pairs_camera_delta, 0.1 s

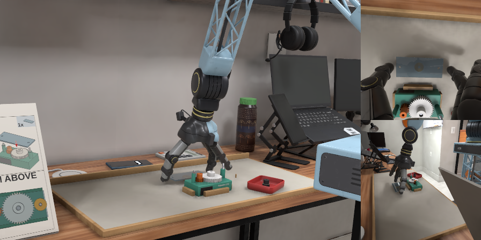R 26 149 1394, -19 89 40, 82 -8 57, 136, tips 0 -81 176, 30 125 157, 0 78 178, -30 125 157. Base. Camera 422, 5 -99 -16

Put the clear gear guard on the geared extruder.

position x=-1 y=+7 z=+2 rotation rx=+0.0 ry=-0.1 rz=+0.1 grip=+1 thumb thumb_x=+0 thumb_y=+0 thumb_z=+0 index index_x=+0 index_y=+0 index_z=+0 middle middle_x=+0 middle_y=+0 middle_z=+0 ring ring_x=+0 ring_y=-1 ring_z=+0 | base forward=+0 left=+0 turn_left=+0.0
